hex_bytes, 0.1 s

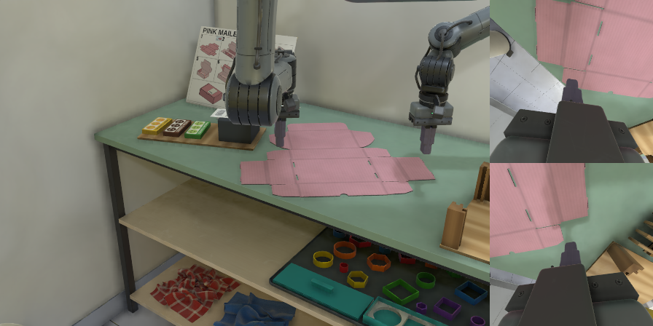R 465 572 1240, 0 100 0, 100 0 2, 0. L 83 557 1267, 0 100 0, 100 0 2, 0. Base. Camera 686, -1 44 90, 100 2 0

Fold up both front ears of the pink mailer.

7EF7C989A800800800FFF7617648B3800800800FFC800800800
